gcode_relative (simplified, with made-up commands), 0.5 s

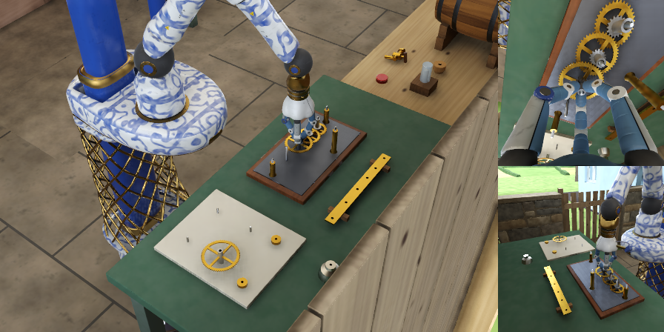R 445 148 889, 2 0 -100, 100 -1 2, 7, tips 0 -11 146, 10 6 146, -11 6 146. Base. Camera 1177 -971 2094, -45 55 -70, 79 61 -4

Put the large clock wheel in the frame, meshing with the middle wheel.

G91 G1 X0.0 Y0.0 Z-0.2 A0.0 B0.0 C0.0 S8.6
M100 (thumb) 0.0 -10.8 5.0
M100 (index) 15.1 6.8 7.9
M100 (middle) -14.9 7.0 8.0
